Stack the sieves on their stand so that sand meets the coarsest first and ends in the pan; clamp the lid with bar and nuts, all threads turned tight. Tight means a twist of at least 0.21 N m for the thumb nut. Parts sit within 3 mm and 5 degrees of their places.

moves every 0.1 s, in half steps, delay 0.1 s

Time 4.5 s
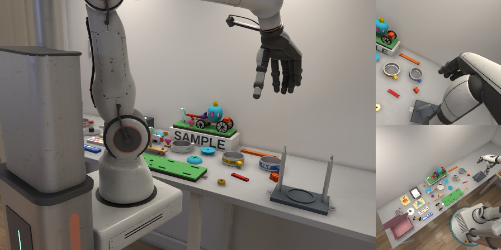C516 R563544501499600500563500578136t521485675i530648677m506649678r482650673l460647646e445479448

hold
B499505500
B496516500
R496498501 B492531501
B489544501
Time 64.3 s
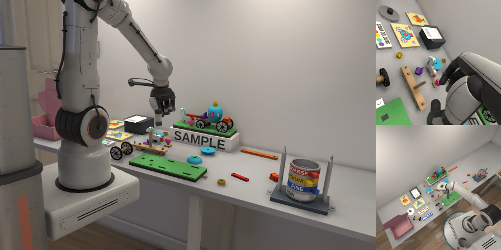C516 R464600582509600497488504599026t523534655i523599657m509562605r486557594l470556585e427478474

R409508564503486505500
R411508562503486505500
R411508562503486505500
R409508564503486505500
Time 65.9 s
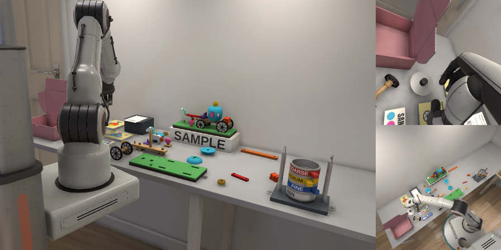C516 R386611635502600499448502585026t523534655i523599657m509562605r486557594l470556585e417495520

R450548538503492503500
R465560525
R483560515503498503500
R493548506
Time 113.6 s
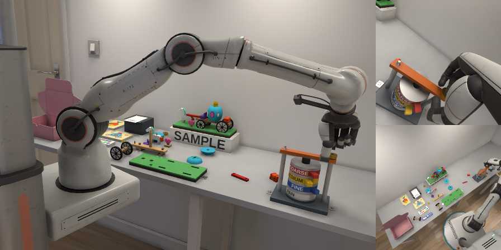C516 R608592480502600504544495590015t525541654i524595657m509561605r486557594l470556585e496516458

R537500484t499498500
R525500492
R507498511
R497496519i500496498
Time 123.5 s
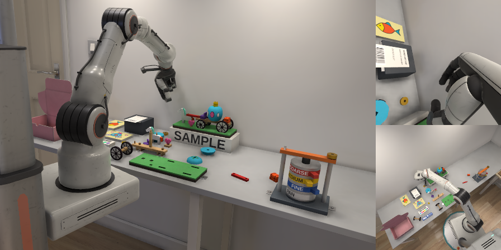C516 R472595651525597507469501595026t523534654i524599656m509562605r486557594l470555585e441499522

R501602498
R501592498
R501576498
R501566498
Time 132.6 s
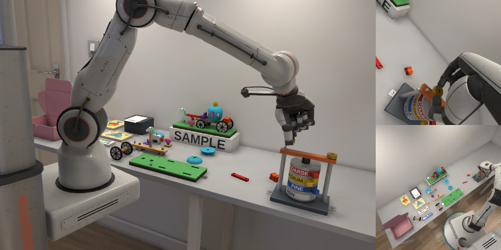C516 R586586495524596489544499590011t524544655i525589656m509564590r486560580l469559573e462487468

hold
hold
hold
R494498501
R491500504
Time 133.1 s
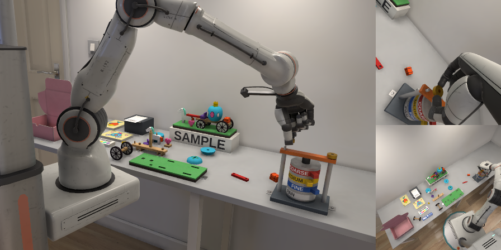C516 R585586495524596489544499590011t524544655i525589656m509563592r486560582l469558574e462487468

R489502507500500502500
R491504506
R491504506
R493504504
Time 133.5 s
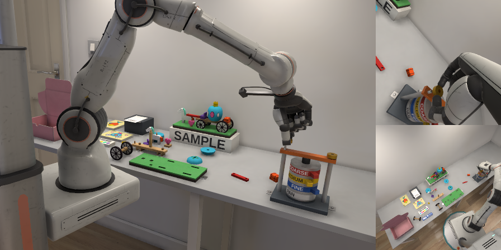C516 R584587497523597490544499590011t524544655i525589656m509563592r486560582l469558574e462487468

R495506503
R496508501
R496508501
R498506500
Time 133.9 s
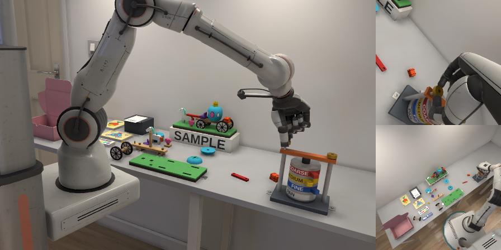C516 R583589497523597490544499590011t524544655i525589656m509563592r486560582l469558574e462487469

R498506500
R498510500
R498512499t501504499
R498494499i501496498m500501499r500500499l500500499
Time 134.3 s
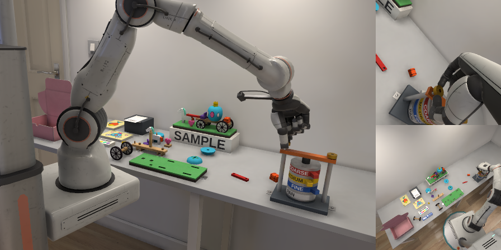C516 R583591497523597490544499590010t523544654i525589656m509563592r486560582l469558574e462487469

Rm500501498l500501499
Ri501495498r500501498l500501498
Rt501505499
hold
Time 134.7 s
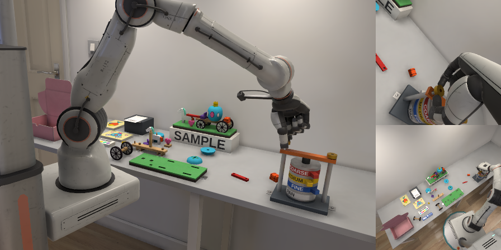C516 R583590497523597490544499590011t524544654i525589656m509564590r486561580l469559573e462487469

hold
R498486500t500503499i500497499
R500476498m500500501r500500501l501500501
R509478494
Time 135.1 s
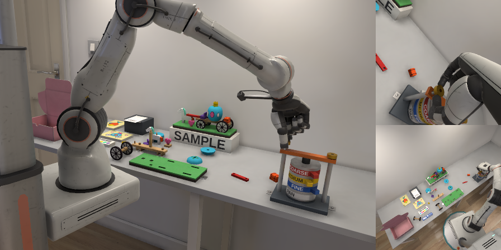C516 R583588497523597490544499590011t524544655i525589656m509564590r486561580l469559572e461487469

R514490490m500500502r500499502l501499502
R511496493
Rt501504498
R498496500502500500500t501505498i501496498m500500499r499501499l500500499
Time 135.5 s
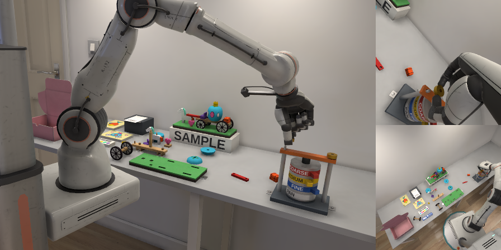C516 R585586496523597490544499590011t524544655i525589656m509564592r486560582l469558574e463487468

Rt501506498i501495498m500500498r499501498l500501499
Ri501494498l500501498
Rt500508497m500500498
R494502501503500497500
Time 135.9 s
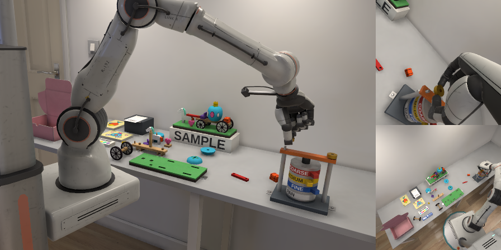C516 R585586496523597491544498590011t525544655i525589656m509564590r485561580l468559573e463487468

R490504502507500496500i501493497r500501499
R488504503509500496500
R488504503507500496500
R490506502505500497500
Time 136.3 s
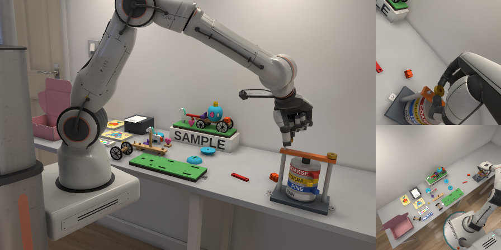C516 R584587497526597495544493590010t524545654i525589656m509564589r485561580l468559572e461487467

R494506501
R498508500
R498508500
R498508500
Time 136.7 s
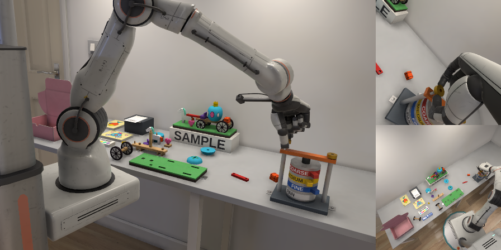C516 R584589497527596497544491589010t524545654i525589656m509564589r485561580l468559572e461487467

R498508500
R498510500
R498510500
R498496500
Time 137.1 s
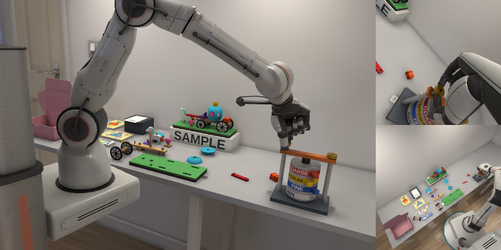C516 R584591497527596497544491589010t524545654i525589655m509564589r485561580l468559572e462487467

hold
hold
hold
R498498499
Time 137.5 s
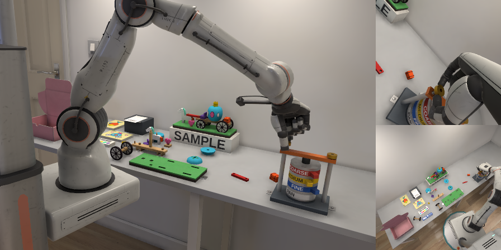C516 R584591497527596497544491589010t524545654i525589656m509564589r485561580l468559572e462487467

hold
R498494499
R498482499
R503476497
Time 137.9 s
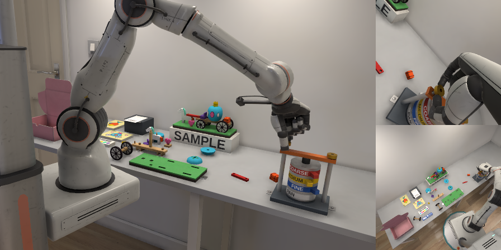C516 R583590497527596497544491589010t524545654i525589656m509564589r485561580l468559572e461487467

R511484493
R515494492
hold
hold
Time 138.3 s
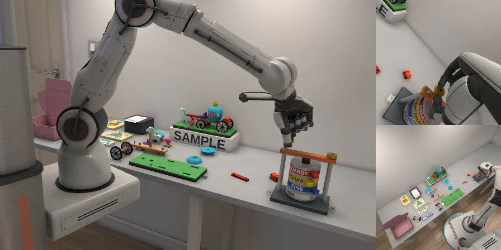C516 R586587496526596497544491589010t524545654i525589656m509564589r485561580l468559572e463487467

hold
R496498501501500498500
R492500502
R490502502
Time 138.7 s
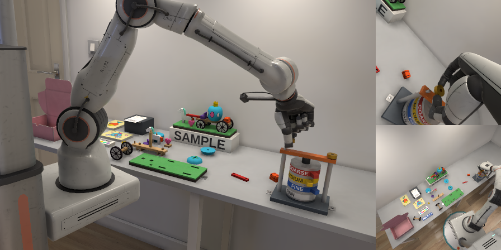C516 R586588496527596497544490589010t524545654i525589656m509564589r485561580l468559572e462487467

R488504503
R488506503
R490506502502500500500
R494506501
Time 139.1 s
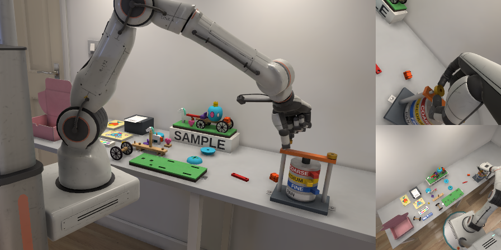C516 R584589497528596498544490589010t524545654i525589656m509564589r485561580l468559572e461486467

R496508501
R498508500
R498508500
R498510500
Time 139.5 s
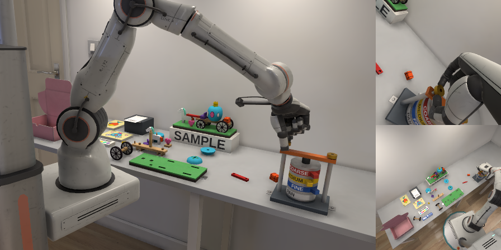C516 R584591497528596498544489589010t524545654i525589656m509564589r485561580l468559572e462487467

R498498500
Rt502507498i501493498
hold
hold
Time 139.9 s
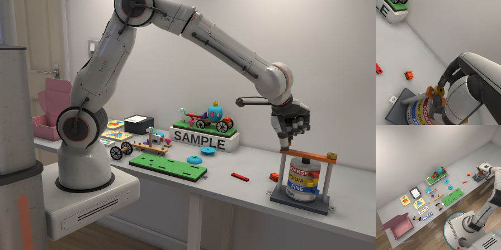C516 R584591497528596498544489589010t524545654i525589656m509564589r485561580l468559572e462487467

hold
hold
R498488499
R500478498
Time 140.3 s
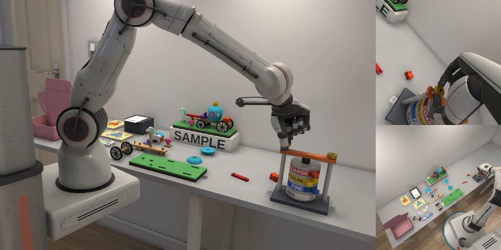C516 R584590497527596498544489589010t524545654i525589656m509564589r485561580l468559572e462487467

R507478494
R515488492
R513494493
hold
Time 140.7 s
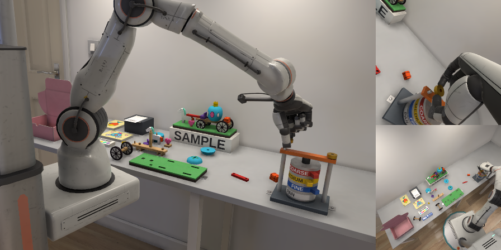C516 R586587496527596498544489589010t525545654i525589656m509564589r485561580l468559572e463487467

R498496500500500498500
hold
hold
R492500502500500498500
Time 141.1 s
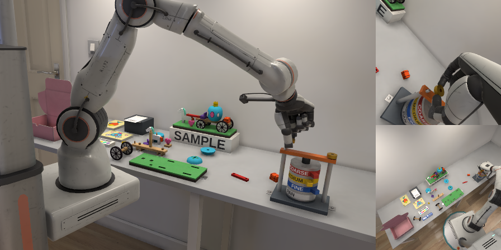C516 R586587496528596498544489589010t525545654i525589656m509564589r485561580l468559572e462487467

R487500505
R484500508500500498500
R485500506498500499500
R488500503
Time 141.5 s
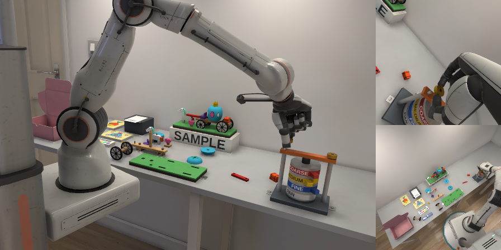C516 R584588497529596498543489589010t525545654i525589656m509564589r485561580l468559572e460486467

hold
hold
R500498500
hold
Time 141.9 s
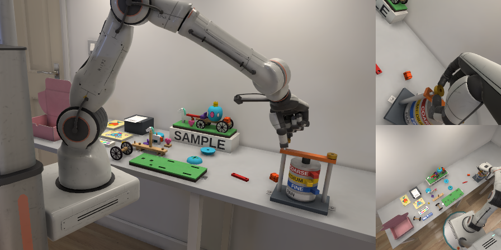C516 R583588497529596497543490589010t525545654i525589656m509564589r485561580l468559572e459486467

R500502500
R500508500
R500510500
R498508500
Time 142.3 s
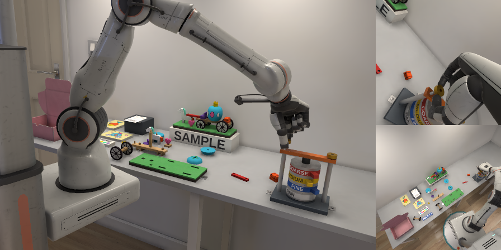C516 R583589497529596497543490589010t525545654i525589656m509564589r485561580l468559572e461486467

R498508499t501506498
R498508499t501504499i501495498
R498510500t501503499i501497498m500500501
R498498500t501504499i501496498
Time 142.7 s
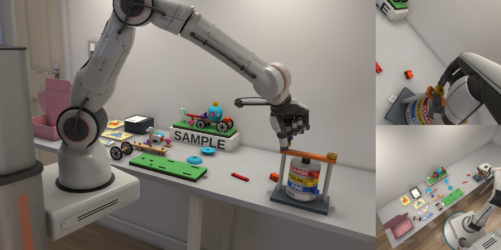C516 R584591497529596497543489589010t525545654i525589656m509564589r485561580l468559572e461486467

hold
Rm500500499
hold
hold
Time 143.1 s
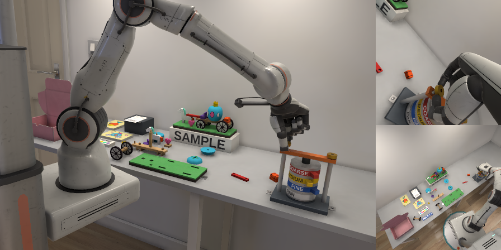C516 R584591497529596497543490589011t525544655i525589656m509564589r485561580l468559572e461486467

hold
R496498499t500503499i500497499m500500501r500499501l501500501
R494498500m500500502
Rm500500503r500499502l501499502
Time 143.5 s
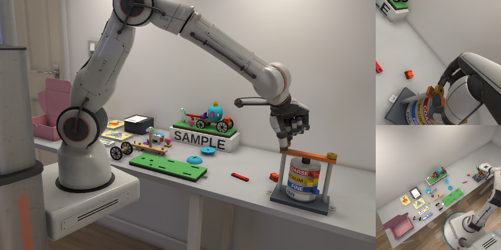C516 R583591497529596497543490589011t525544655i525589656m509564590r486561580l469559573e461486467

R498500500
R498502500
R498504500
R498504499
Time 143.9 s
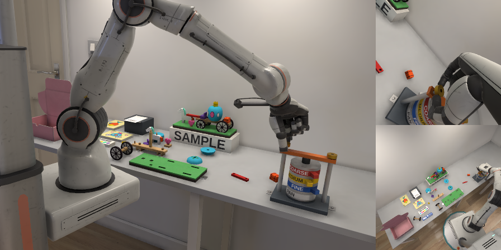C516 R583591497529596497543490589011t525544655i525589656m509564592r486560582l469558574e461486467

R498504499
R498504500
R498504500
hold
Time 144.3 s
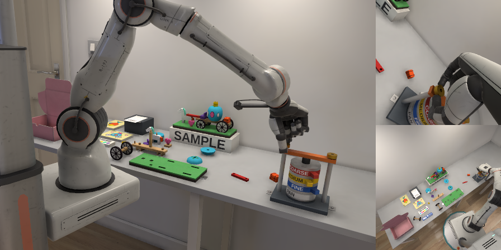C516 R583592497529596497543490589011t525544655i525589656m509564592r486560582l469558574e461486467

Rt500505499
Ri501495499m500500499r500500499l501501499
Rt501506498i501495498m500500498r500501498
Rt501506498i501494498
Rt500503499i500497499m500500499r500500499
Rt500500501i499500500m500500501r500499501l500499501
Rt500499500i500501500m500500502
R500500500501498506500t500498500i500502500
R500500500503498514500t500498500i500502500
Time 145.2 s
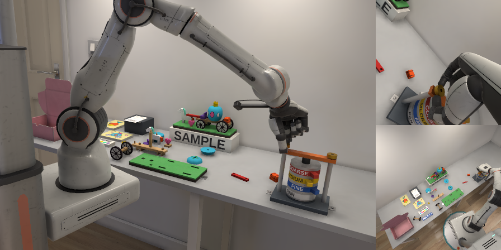C516 R583593497528596497543490590013t524543655i525590656m509564592r486560582l469558574e462487467

R500496500505498521500t500497500i500503500
R500494500506498525500t500497500
R501494498507500527500
R501496498506500523500m500499506r500498505l501499505
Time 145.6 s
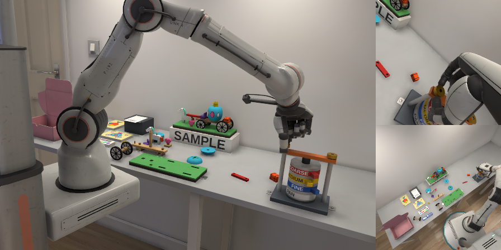C516 R582592497510599502544494590017t524540655i525593656m509564592r486560582l469558574e470491466

R500496500504500516500i499501500m500498509r500498506
R498498500500500508500m500499510
Rm500499507r500500503l500500502
R496498501500500502500m500500504r500500503l500500502
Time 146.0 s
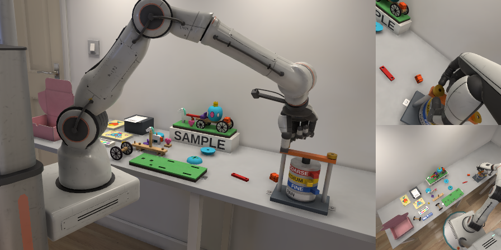C516 R582592497502600503544496590018t524539655i524594656m509562602r486558588l469557579e473493466

Rm500500503l500500502
Rr500500503l501500502
R491496496r500500503l501500502
R477494491r500500503l501500502
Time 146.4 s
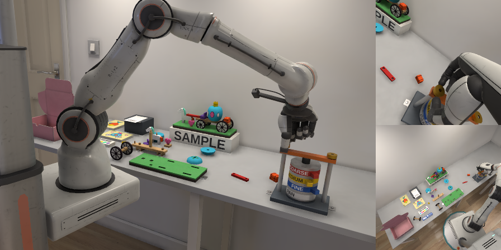C516 R581592497502600503544496590018t524539655i524594656m509562605r486558591l469557582e473493466

R484492486r500499502l500499502
R506494484i500499500r500499502
R525498477i501496499
R528498470i501495499l501499501
